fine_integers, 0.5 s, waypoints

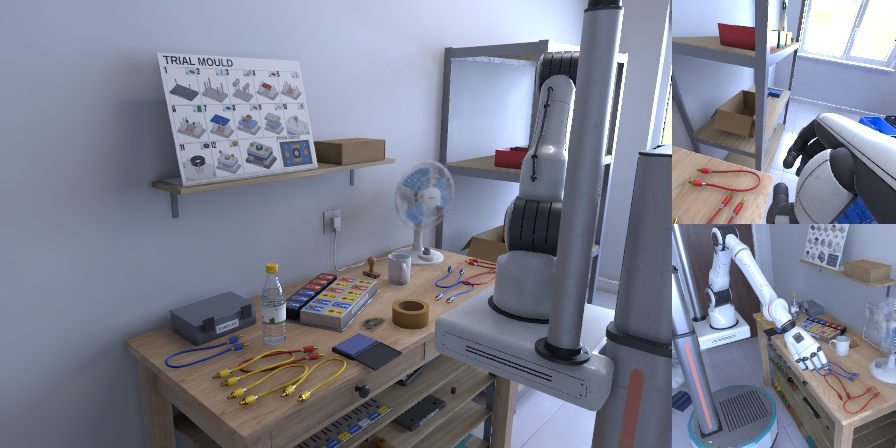R 309 -654 217, 45 -8 -89, -11 -99 4, 12, tips 24 42 155, 25 91 156, 9 61 105, -14 57 94, -30 56 85. Base. Camera -303 1004 641, 66 -71 -25, -74 -68 0
30853,-65412,21700,29926,-1551,7155,1235,2448,4250,15492,2493,9086,15643,880,6143,10525,-1430,5687,9361,-3014,5566,8465,0,0,0

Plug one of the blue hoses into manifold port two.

40881,-68470,18855,26907,-9581,8751,1226,2455,4187,15470,2499,9105,15640,873,6151,10567,-1465,5699,9378,-2993,5562,8403,0,0,0
